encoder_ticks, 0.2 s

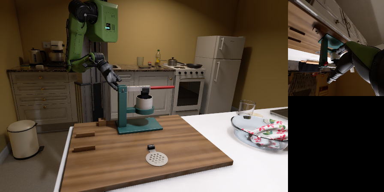R joints -24 3 133 -48 -147, 442 -208 219, 95 -30 9, 21 40 -89, 93, tips 15 -7 125, 24 101 125, 6 100 126, -10 40 66. Torso joints 883. Base. Camera 1072 -691 383, -64 71 -29, 73 68 4
1781,2078,3566,1506,371,93,15,-7,125,24,101,125,6,100,126,-10,40,66,883,0,0,2048

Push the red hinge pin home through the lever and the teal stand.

1759,2078,3582,1512,333,93,15,-7,124,24,101,125,6,101,126,-10,41,65,883,0,0,2048
